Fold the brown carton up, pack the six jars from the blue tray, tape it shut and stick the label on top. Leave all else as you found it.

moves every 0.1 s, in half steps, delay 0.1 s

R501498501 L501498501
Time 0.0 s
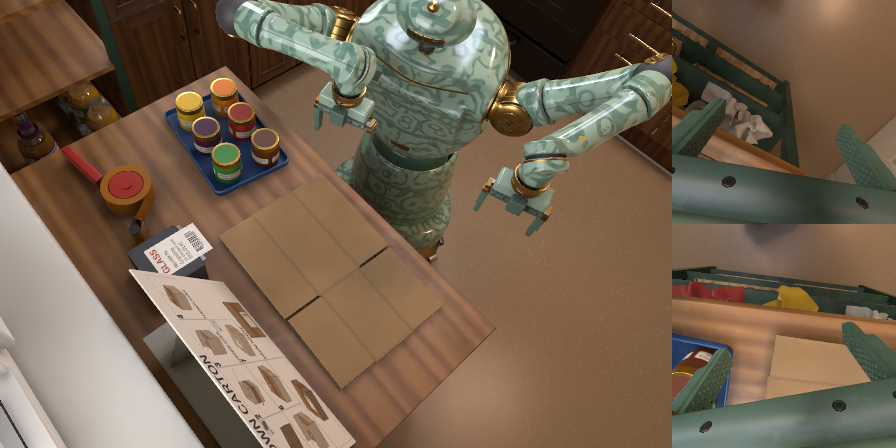C559 R525735446500600500588500452110e466689487 L613740397499600500588500452110e672670436

R501496501 L501496501
R500486503e503488506 L500486503e497484506
R501474504499500501500e505476509 L500474503499500501500e494468511
R503464506e509466513 L501464504e495456513
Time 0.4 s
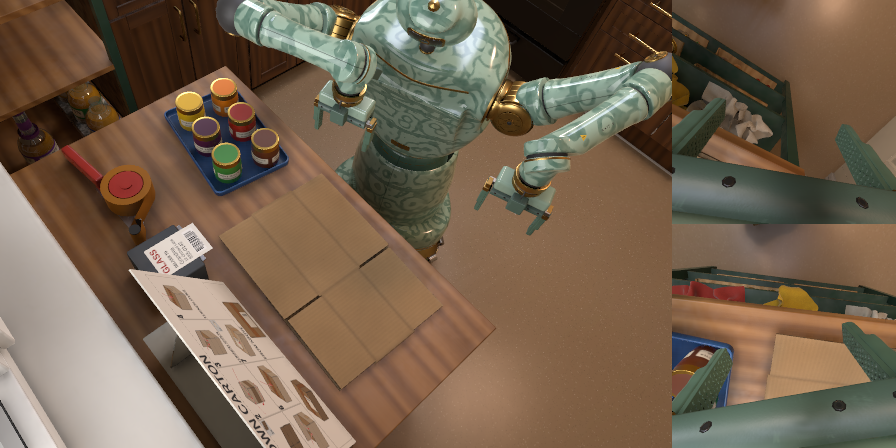C559 R525732446500600500588500452110e467686488 L613737397499600500588501452110e671666438

R503456503e511458514 L504456504e494452511
R501448501e512452519 L501448501e493448512
R500446503e512450519 L500446503e493448512
R500452503e511454517 L500452503e495452510
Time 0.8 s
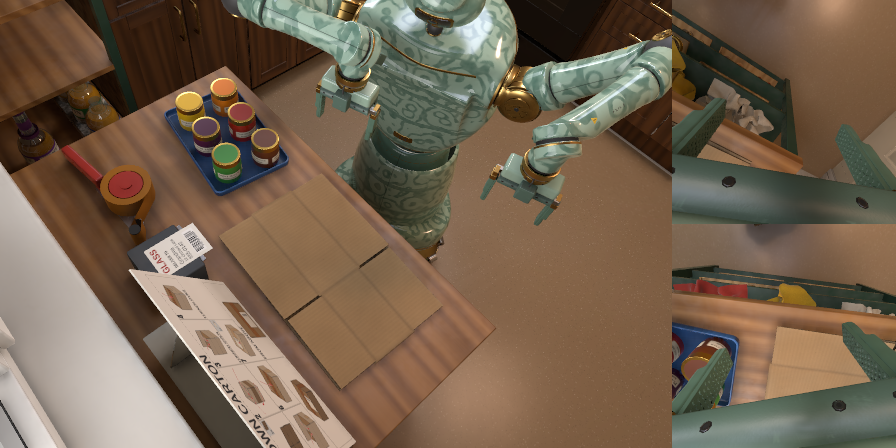C559 R526722447500600500588500453110e470676491 L613727397499600499588501452110e670656441

R500458500e511456514 L500456503e497456506
R500458500e511456514 L500458500e497456506
R501460501e511458514 L500458500e497456506
R500462503e509460513 L501460501e498458504
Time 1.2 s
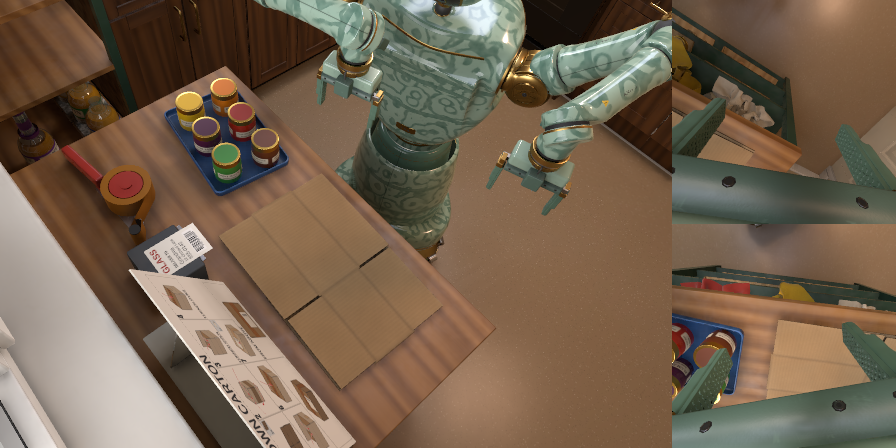C559 R526714447500600500588500452110e472669494 L613719397499600499588501452110e669648442

R500458500e511458514 L500460503e497456506
R500458500e511456514 L500460500e497456506
R500458503e511456514 L500458500e497458506
R499460501e509460513 L500458500e498460504
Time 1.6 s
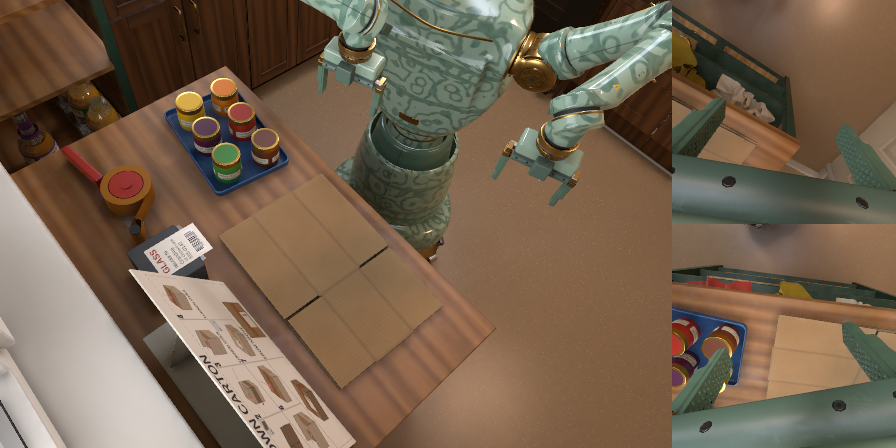C559 R526705447500600500588500453110e474660497 L613710397499600499588501452110e668639442

R500458500e511458512 L499458501e498458504
R500458500e511456512 L499458501e498458504
R500458500e511456512 L500458500e497458503
R500458500e510458510 L500458500e497458503
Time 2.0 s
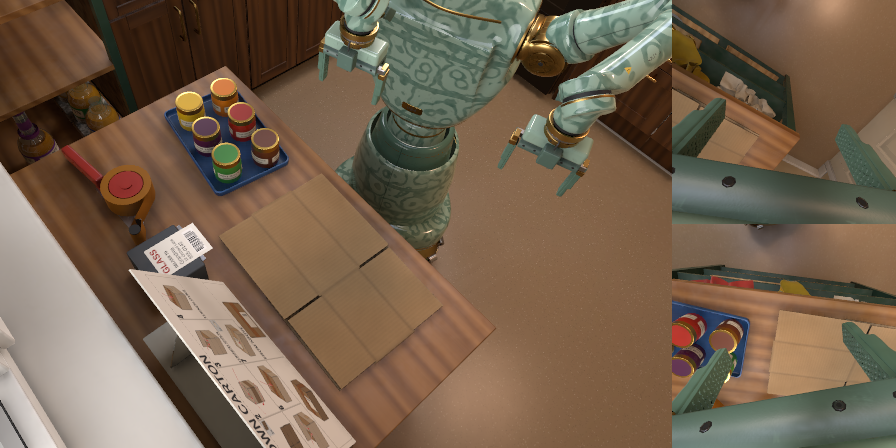C559 R526697447500600500588500452110e476651499 L613701397499600499588500452110e667630443

R500458500e510456510 L500458500e497458503
R500460500e511456512 L499460501e497458503
R500460500e511456509 L500460500e496458501
R500462500e510458507 L500462500e496458501
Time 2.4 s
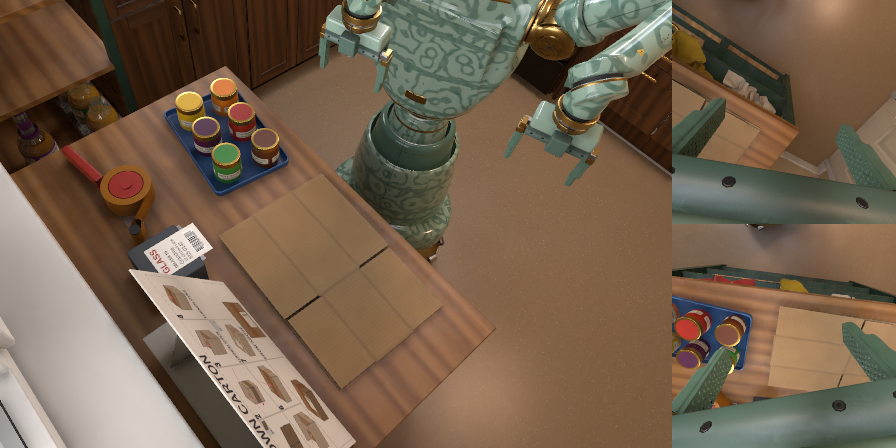C559 R526687446500600500588500452110e479639502 L613692397499600499588500452110e666619444

R500470500e507462507 L500468500e497462497
R499480499e504474504 L499478499500500500500e497474497
Re504486502
R499498499501500499500
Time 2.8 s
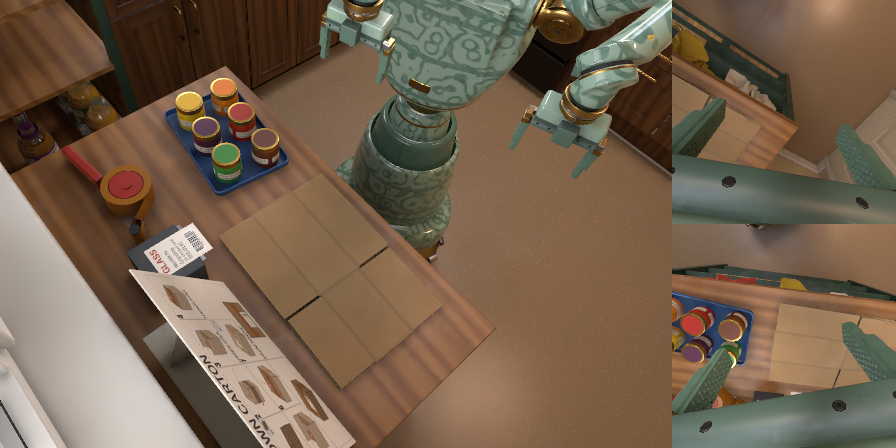C559 R526683446500600500588500452110e481634503 L613687397499600500588500452110e666614443

L500498500
L501496501500500500500
hold
hold
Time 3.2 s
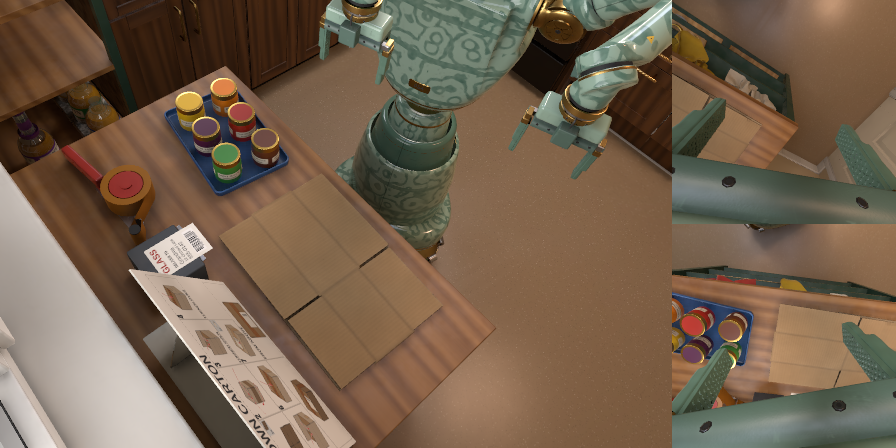C559 R525683446500600501588500452110e481634502 L613687397499600500588500452110e666613443

B501504497
B504512491
B508522484
L503502497 B511533476
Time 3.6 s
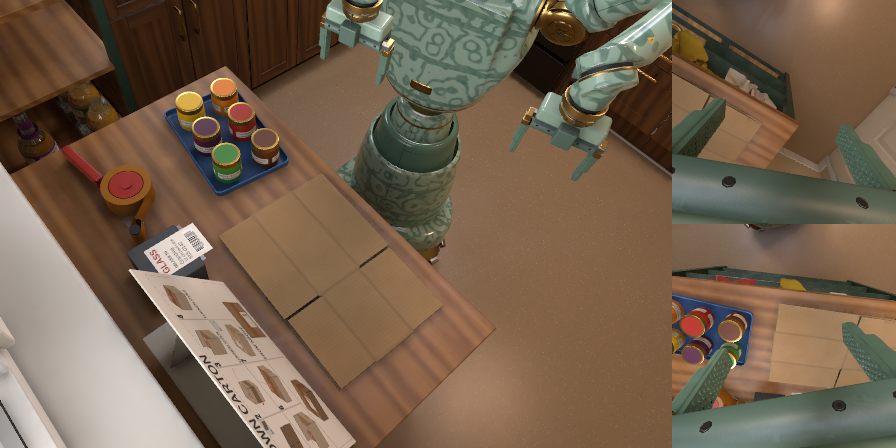C559 R526683444501600500587500450110e483634502 L613687393500600499587500450110e667613438

B514543469
B518550463
B520556458
B522561455
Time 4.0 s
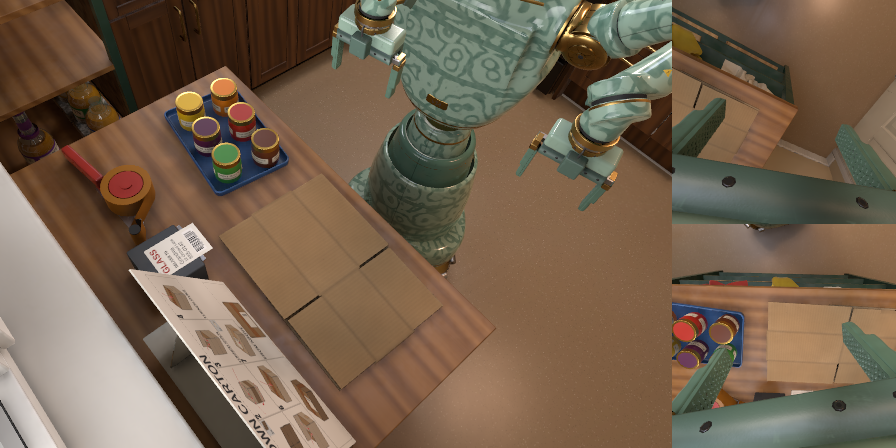C559 R532683435501600500581500441110e495634497 L612687375499600500581500441110e670613414

B523564453
B523564453
B522562454
B521559457
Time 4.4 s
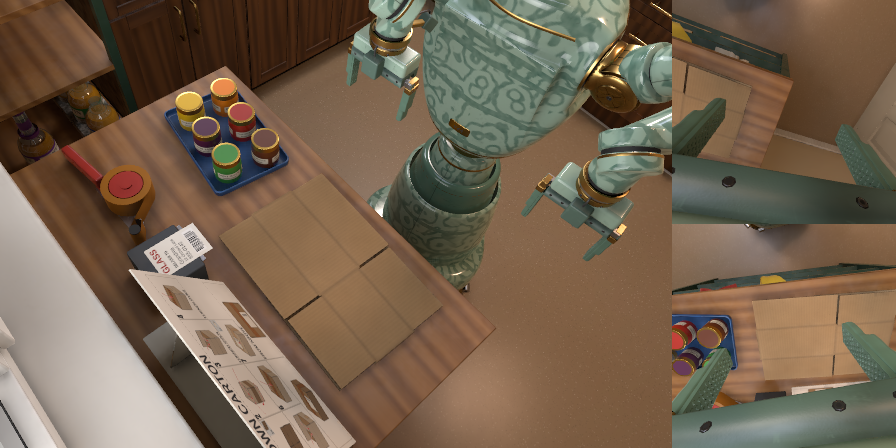C559 R537683424500600500573500432110e506634492 L609687355499600500573500432110e672613391

B519554461
B517546466
B513538472
B509528480
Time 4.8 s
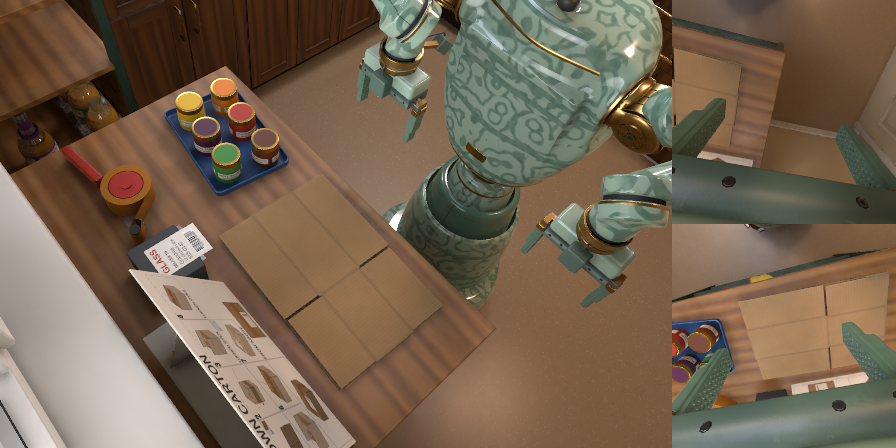C559 R540683413501600501565500424110e519634482 L604688335499600500565501424110e670613360

R500498506 B506517488
hold
hold
hold
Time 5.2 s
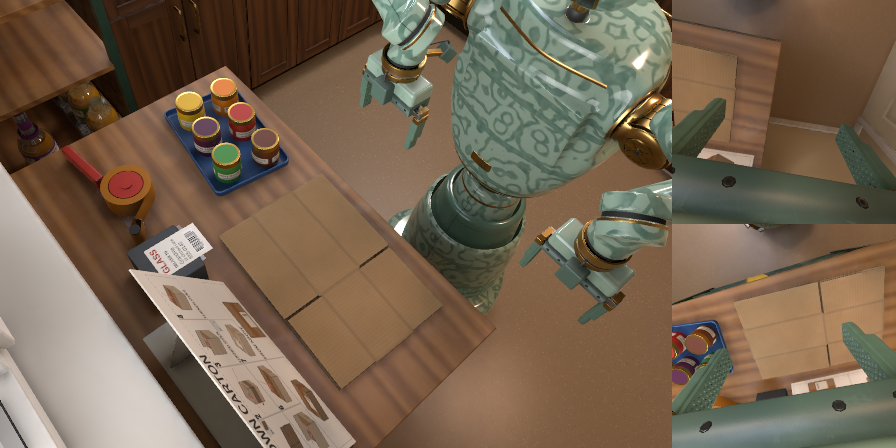C559 R540683411501600500563500422110e521634481 L602687332499600500563500422110e669613355

hold
hold
hold
hold
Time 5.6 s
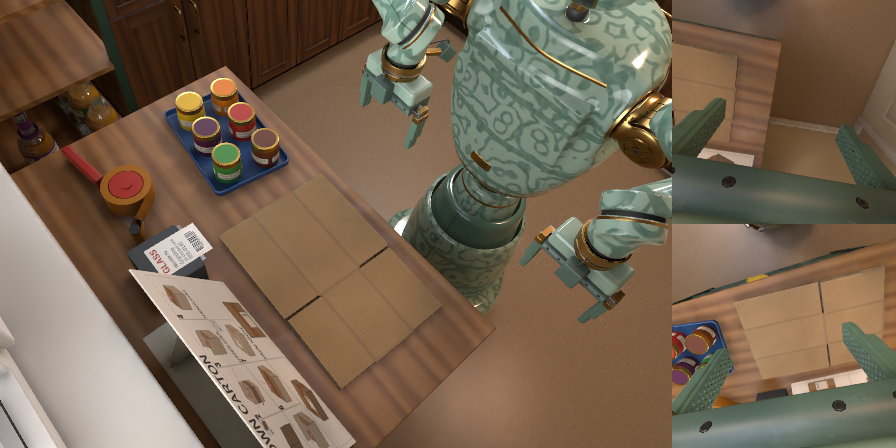C559 R540683411501600500563500423110e521634481 L603687332499600500563500422110e669613355

hold
hold
hold
L501498499
L509496492500498503500
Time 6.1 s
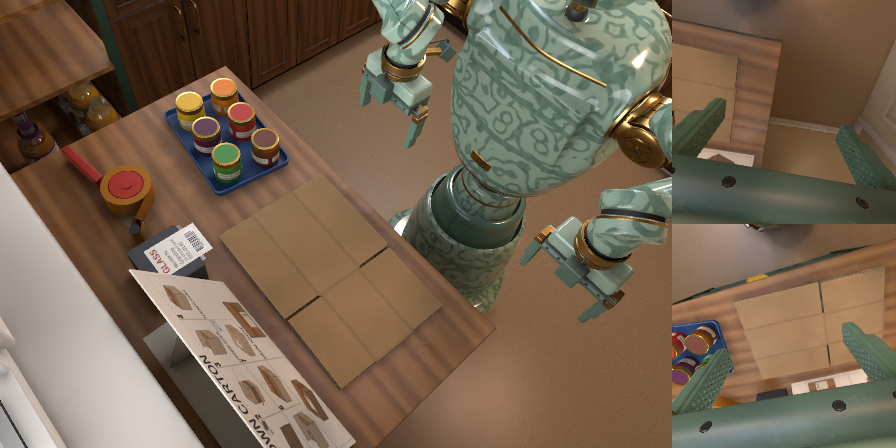C559 R540683411501600500563500423110e521634481 L603687332499600500563500422110e669613355

L518492481500494506500
L529490467500492508500
L540490455501490513500
L550492448502488514500
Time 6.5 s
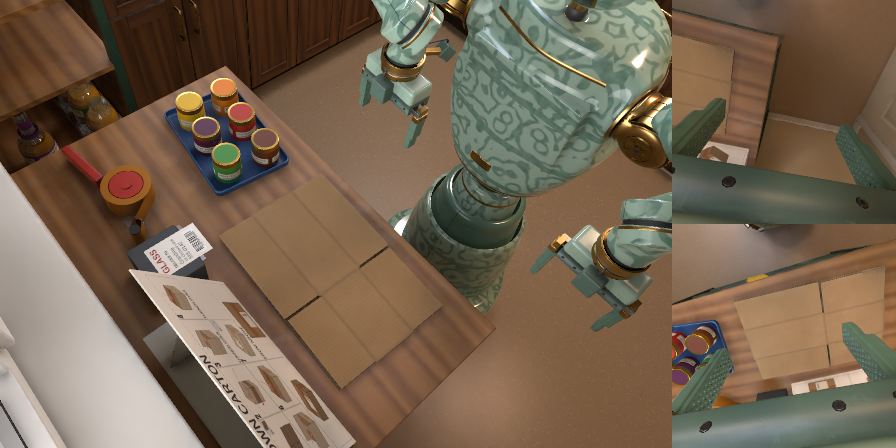C559 R540683411501600500563500423110e521634481 L608686326493600500567505426110e677616354

L561498442502486517500
L567508440505486520500e580548491
L570522443508486523500
L567540448511488523500
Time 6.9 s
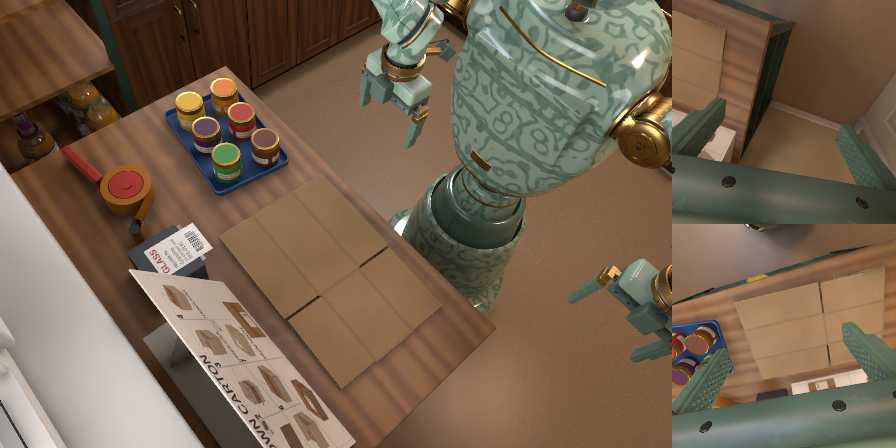C559 R540683411501600500563500423110e521634481 L622688313478598503572518434110e694627351

L558558457513490523500
L543576467516496523500e560610476
L520592481516502523500e543626470
L493604496518508522500e522634468
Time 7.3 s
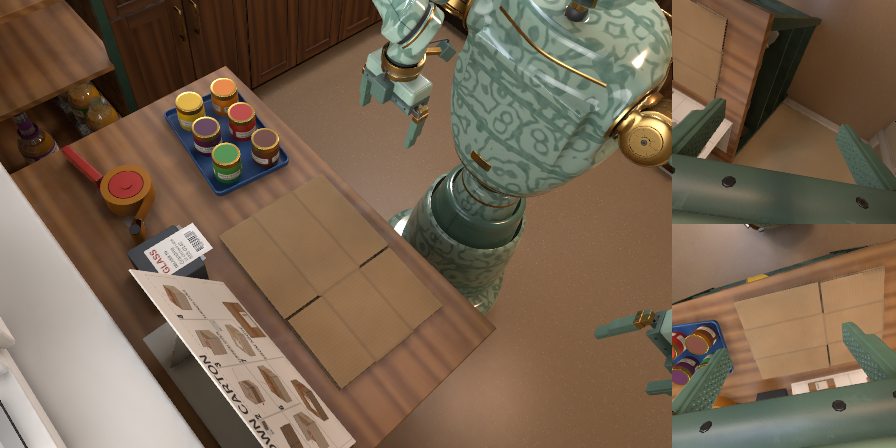C559 R541682411501600500563500423110e521634481 L631703306461591513569538439110e707650346

L463610513516516520500e494632464
L433610528514526520500
L411606540508536517500e446622463
L397600548502546514500e421608462
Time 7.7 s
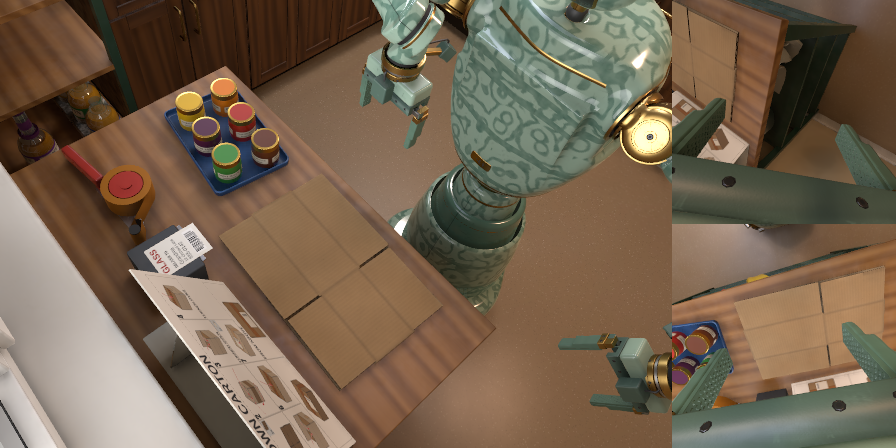C559 R540683411501600500563500423110e521634481 L621724310453583528554553435110e705671341

L384588552491556511500e399588463
L381580554481566509500e384568467
L384570552473572506500e376546473
L391556545466576505500e372524480
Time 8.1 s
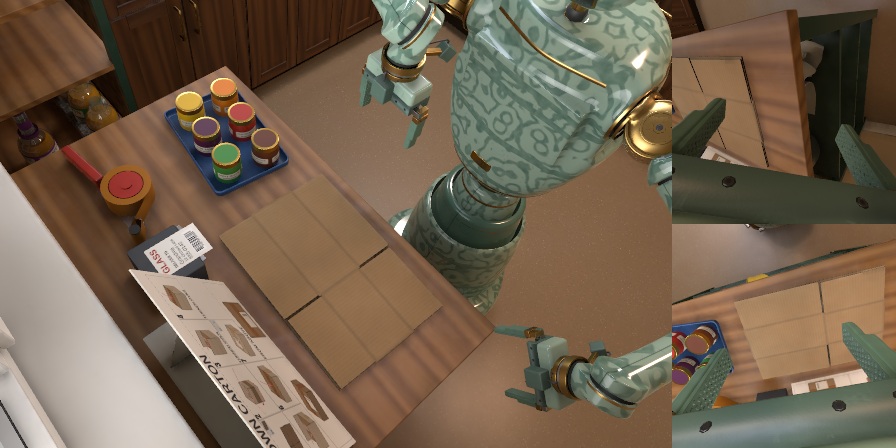C559 R540683411500600500563500423110e521634481 L593745323465584542510548413110e678693332

L401542538460576502500e373506488
L411528528459574500500e380490495
L420514517458572499500e388478501
L429502509458566496500e399470507
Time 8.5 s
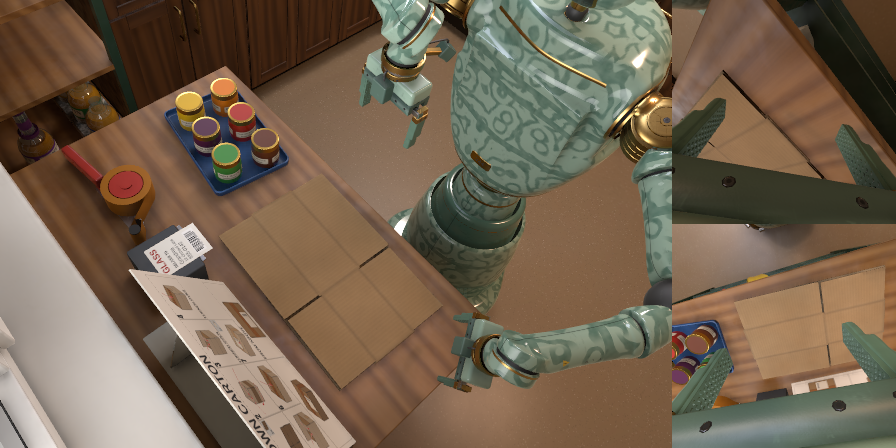C559 R540683411500600500563500423110e521634481 L573751329486594531459522412110e652692330

L441494501459556494500e413468510
L451486497465548495500e429468512
L461484493470540495500e443470512
L471484492476530495500e457474510
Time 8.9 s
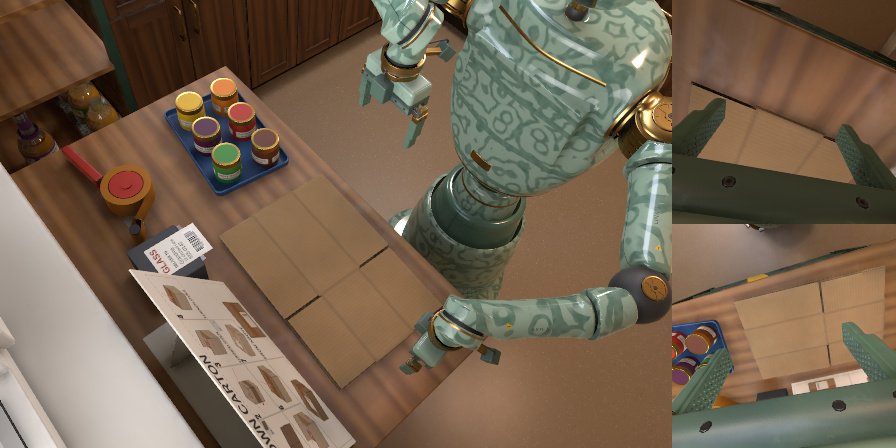C559 R540683411501600500563500423110e521634481 L563750329497599511431506427110e638687332

L480486494482520495500e471482508
L489492497490510498500e484490504
L496496498
hold
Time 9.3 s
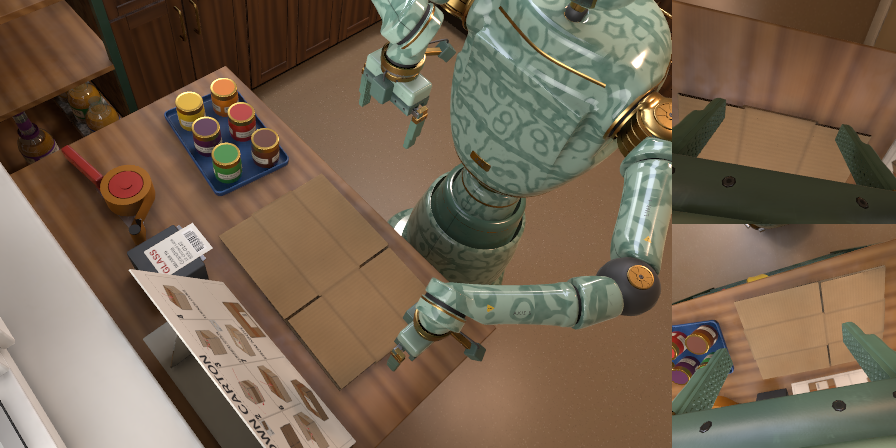C559 R540683411501600500563500423110e521634481 L559748328500600500423500437110e631683334

L501498501500500500500
hold
hold
R503500500499500499500
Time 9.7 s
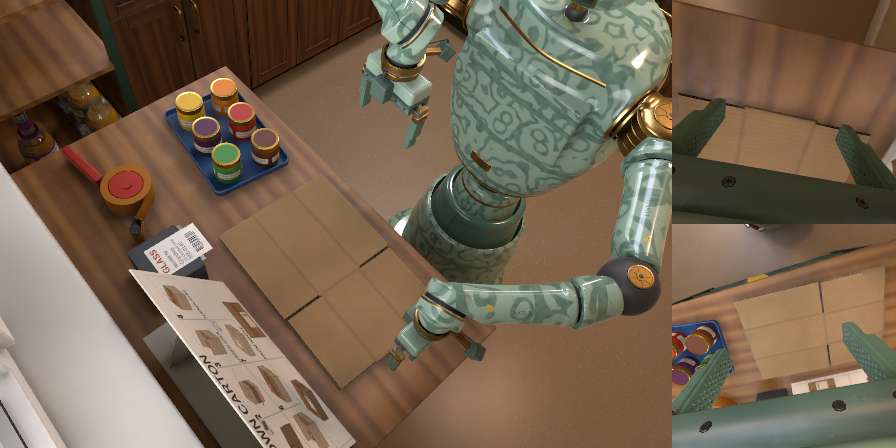C559 R540683411501600500563500423110e521634481 L559747328500600500423500437110e631683334

R507502496497502494500
R514504492496504490500e497504500
R522506488493506484500e497504500
R529506484491508478500e494508503
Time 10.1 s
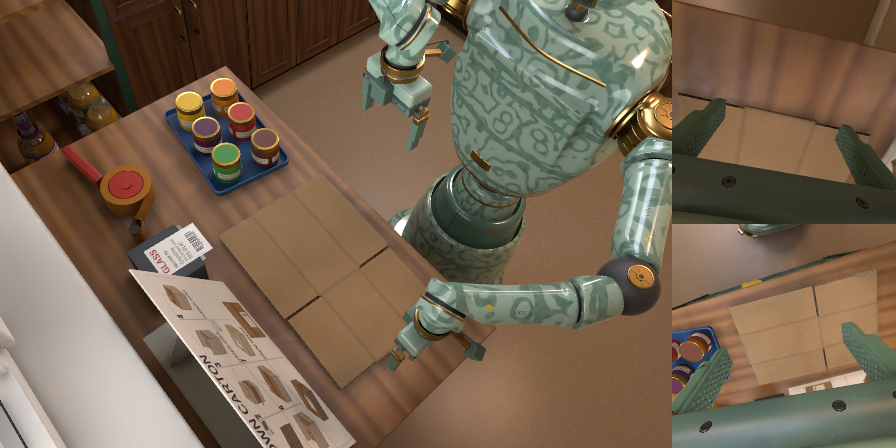C559 R543683409508600497561493421110e520635481 L559747328500600500423500437110e631683334

R536506480488512473500e490516504
R543504473487516468500e489520502
R550500469486518461500e486526502
R553492463486524453500e486526505
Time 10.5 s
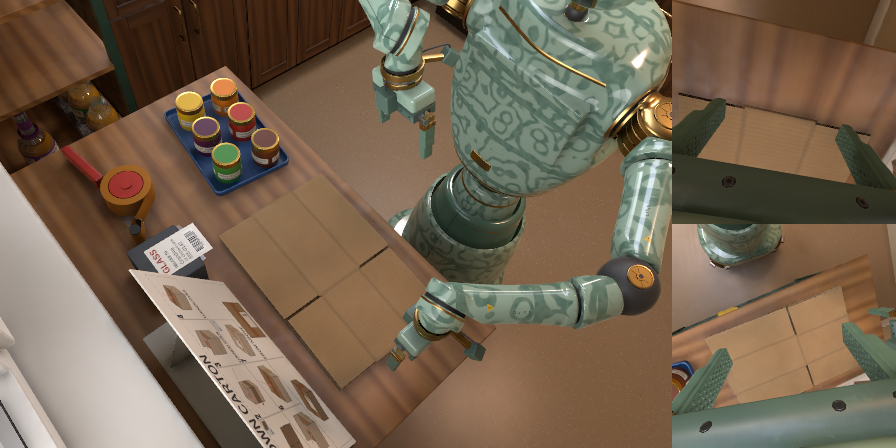C559 R550684405525596489551477417110e519637481 L559748328500600500423500437110e631683334

R555482459485530446500e484528509
R554470452486536439500e484530509
R548458446488542432500e484532509
R537446440491550426500e483536514
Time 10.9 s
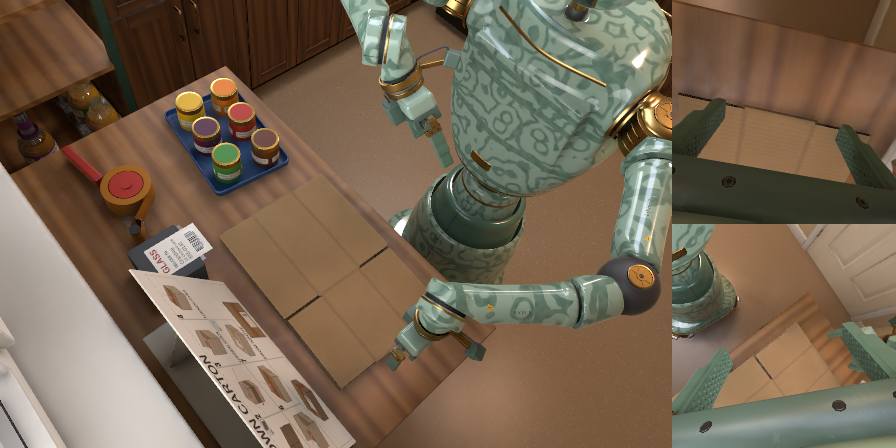C559 R562680395556577471516455412110e516643482 L559747328500600500423500437110e631683334

R520434437495556419500e483540514
R499426432500560412500e481540512
R470426430506564407500e483546516
R440432430512568401500e484546518
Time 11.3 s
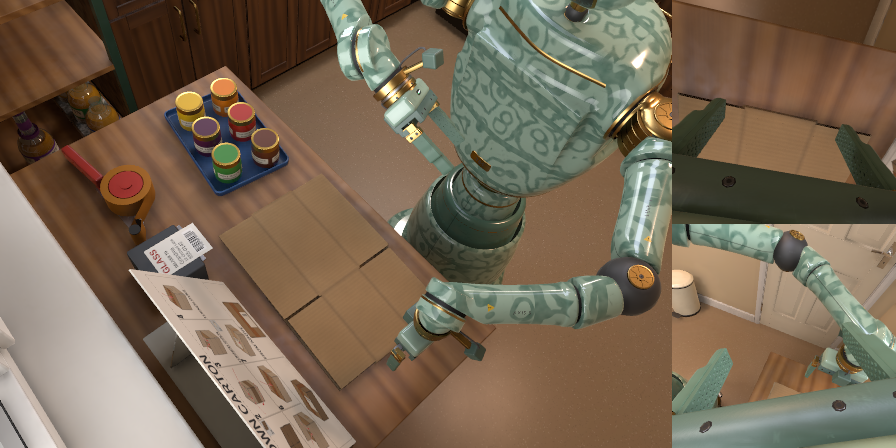C559 R563664380572532438447469421110e512652485 L559747328500600500423500437110e631683334

R410446434516570397500e485546519
R380466440520572393500e487548521
R357494450526574390500e488548519
R341528465530574389500
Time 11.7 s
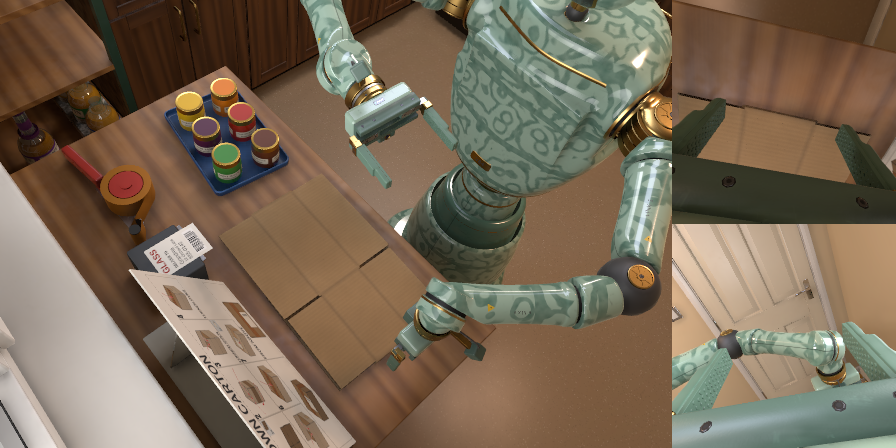C559 R543656368548500412415527454110e510658487 L559747328500600500423500437110e631683334

R335566485535574388500
R340600505537574391500e494544522
R351628525539574395500e495544521
R368652547543574402500e497544517
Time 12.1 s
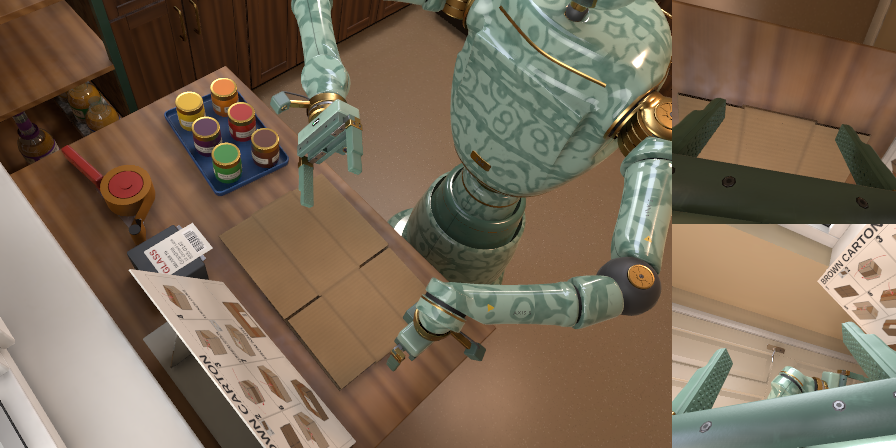C559 R506676366493512401464592514110e508669493 L559747328500600500423500437110e631683334

R388664564545572411500e498540516
R413664579548568422500e500534508
R431656590550564434500e501528504
R447644596553556445500e501524499
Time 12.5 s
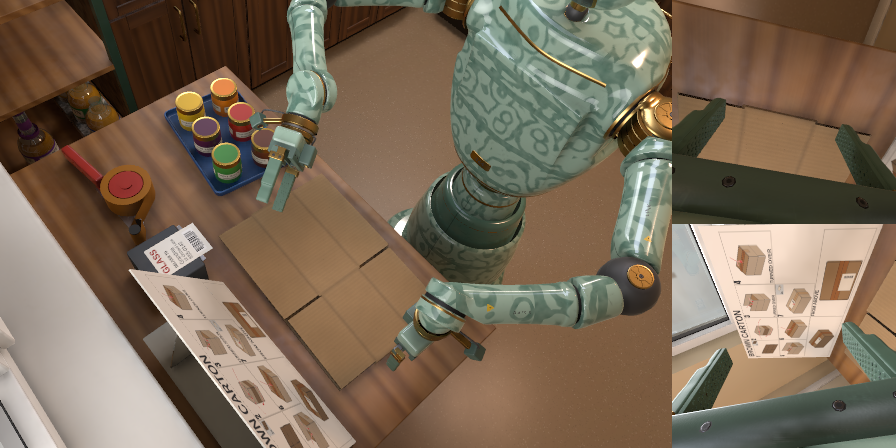C559 R486710381468556423534582546110e508677496 L559747328500600500423500437110e631683334

R463626595554544455500e502522493
R476606594552536462500e502520487
R487588589552528468500e503518483
R495572582548518472500e503516480
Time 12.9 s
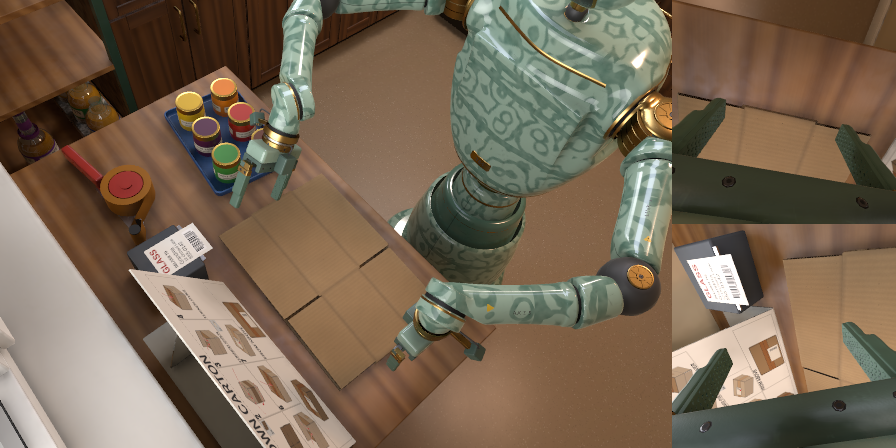C559 R480731398471584455565552555110e508681495 L559747328500600500423500437110e631683334

R502556572543512473500e503514480
R506544565538508476500e502512482
R508534555532504478500e503512483
R510526546528502480500e505510485
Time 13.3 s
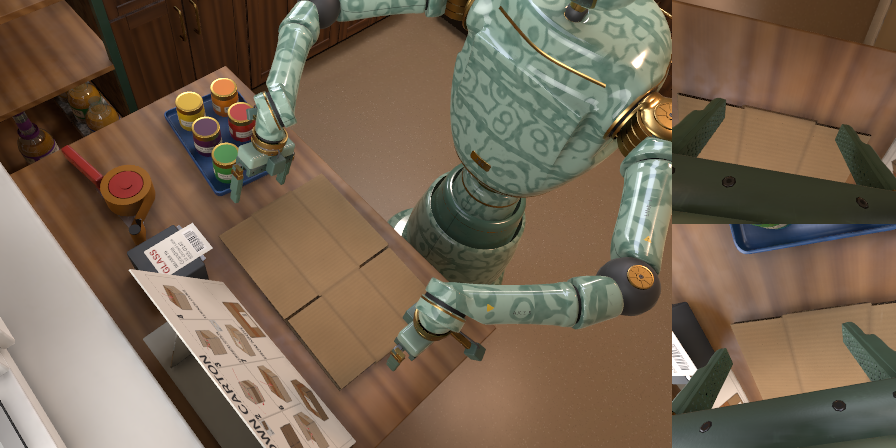C559 R481744414487598486577519561110e509685491 L559748328500600500423500437110e631683334

R512518539522500482500e503508486
R510514531516498485500
R508508523512498489500
R505506514507500493500
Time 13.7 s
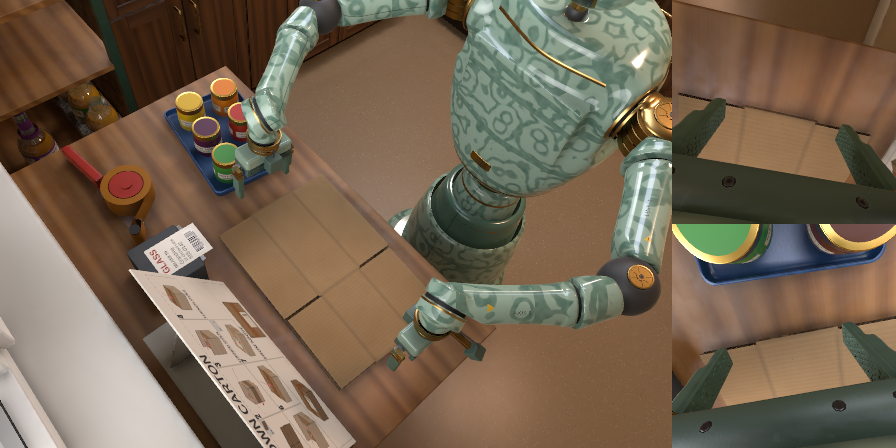C559 R483747420499600498577502563110e509686489 L559747328500600500423500437110e631683334

R503502506504500496500
hold
R501498501
hold
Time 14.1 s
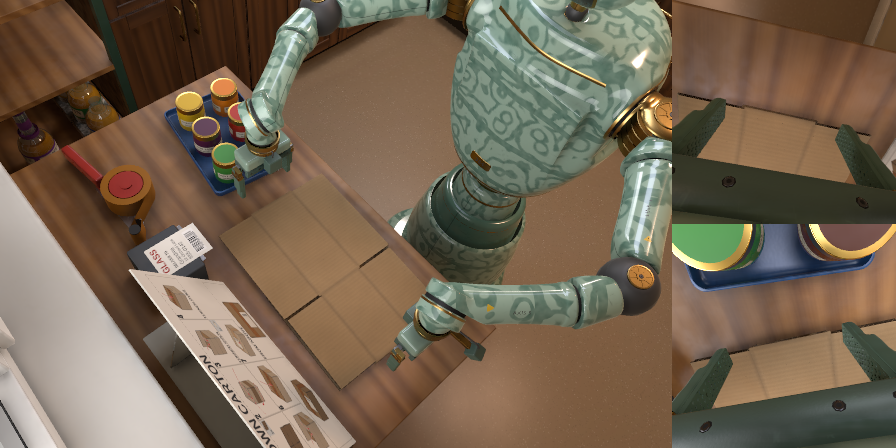C559 R483748421501600500577499563110e509686488 L559748328500600500423500437110e631683334

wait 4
R501496501
hold
hold
hold
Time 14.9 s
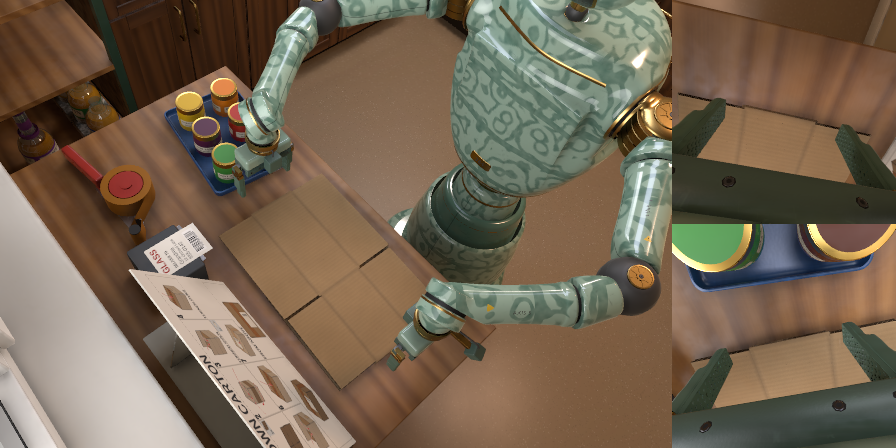C559 R483747421501600500577500563110e509686489 L559747328500600500423500437110e631683334

R501528499501500501460 L501528501500500500460
R504558499501500501460 L500556503
R504572499500500500460 L498570504
R503566497499500501460 L497564503
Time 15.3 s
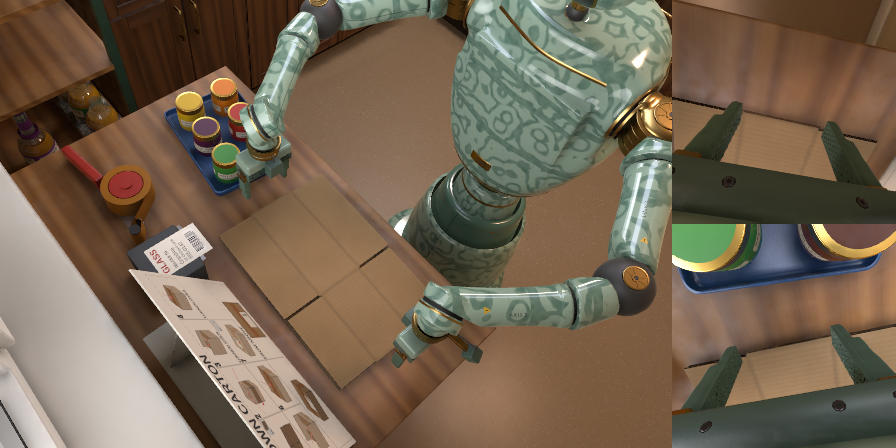C559 R483755421500600501577499563070e511691487 L559755328500600500423500437070e630688335

R504552499499500501460 L497552506
R504538499499500501464 L498538504
R503520497 L500520503
hold
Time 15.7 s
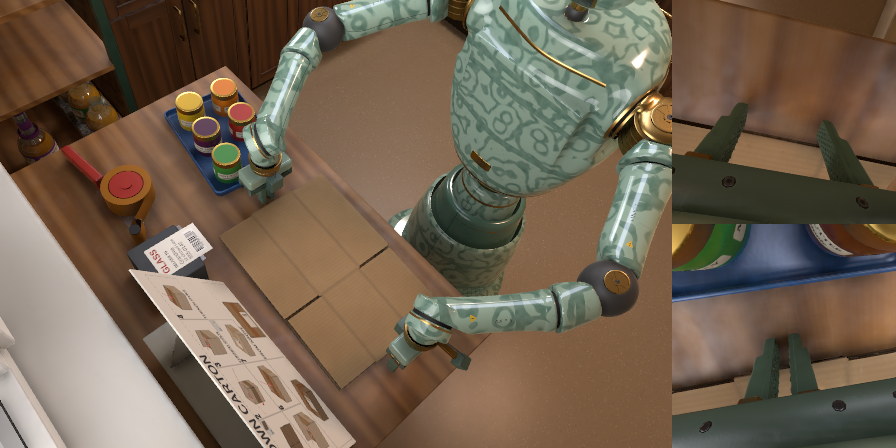C559 R484765420500600500577500563000e512695486 L558765329500600500423500437070e629693337

hold
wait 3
L499498499
hold
hold
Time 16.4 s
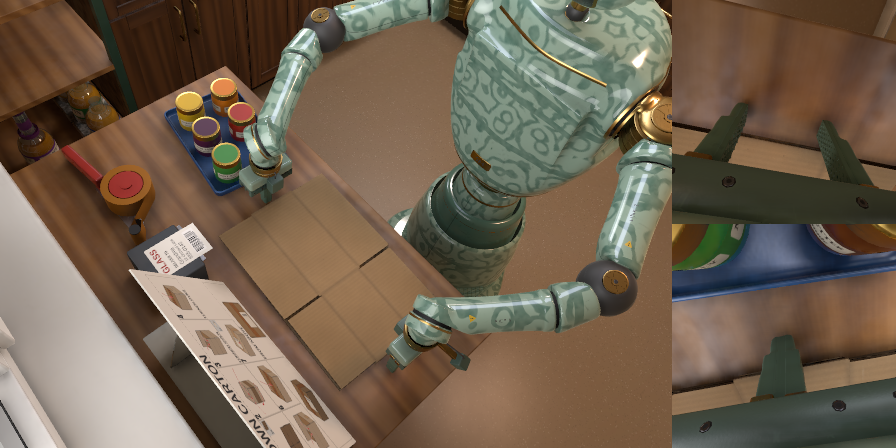C559 R484765420499600500578501563000e512695486 L559766329500600500423500437070e629693337

hold
L500502500
L500506500
L500506500
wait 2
